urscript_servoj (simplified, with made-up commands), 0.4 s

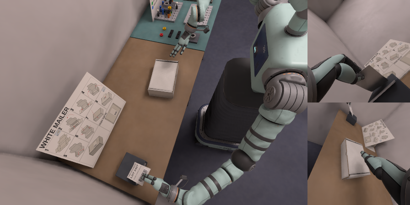R joints 96 70 -97 126 84 -48 54, 416 -127 165, -6 -6 -100, 70 71 -9, 25, tips 47 87 62, 22 120 82, 4 129 85. L joints 10 36 40 66 140 -63 -75, 487 582 137, 88 -18 -44, -44 9 -90, 0, tips 11 -36 104, 16 -43 105, 4 -45 104. Torso joints 306. Base. Camera 360 573 896, 20 -41 -89, -97 -21 -12
right: servoj([1.6790, 1.2202, -1.6985, 2.1961, 1.4614, -0.8456, 0.9371])
right: rq_move(176)
right: set_thumb([0.047, 0.087, 0.062])
right: set_index([0.022, 0.120, 0.082])
right: set_middle([0.004, 0.129, 0.085])
left: servoj([0.1713, 0.6292, 0.6899, 1.1461, 2.4422, -1.0993, -1.3137])
left: rq_move(255)
left: set_thumb([0.011, -0.036, 0.104])
left: set_index([0.016, -0.043, 0.105])
left: set_middle([0.004, -0.045, 0.104])
set_torso([0.306])
set_base([0.000, 0.000, 0.0000])

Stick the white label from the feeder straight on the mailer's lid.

right: servoj([1.6785, 1.2196, -1.6986, 2.1951, 1.4618, -0.8450, 0.9363])
right: set_index([0.023, 0.120, 0.082])
right: set_middle([0.004, 0.130, 0.085])
left: servoj([0.1103, 0.6978, 0.6863, 1.3196, 2.3901, -0.9959, -1.1576])
left: set_thumb([0.016, -0.054, 0.095])
left: set_index([0.016, -0.031, 0.100])
left: set_middle([0.004, -0.040, 0.102])
